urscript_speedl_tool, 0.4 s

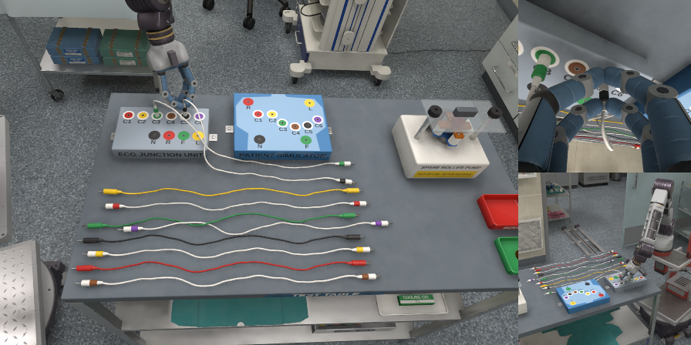R -147 687 658, 23 91 -35, 84 0 54, 0, tips 18 -6 146, 18 5 146, -18 8 147, -18 -9 147. Base. Camera 767, 6 84 55, 100 -8 0

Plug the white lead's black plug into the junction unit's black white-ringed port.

speedl(in_tool([0.007, 0.000, 0.017, 0.00, 0.00, 0.00]), a=5)
rq_move(255)
set_thumb([0.000, 0.000, 0.000])
set_index([0.000, 0.000, 0.000])
set_middle([0.000, 0.000, 0.000])
set_ring([0.000, 0.000, 0.000])
set_base([0.000, 0.000, 0.000])
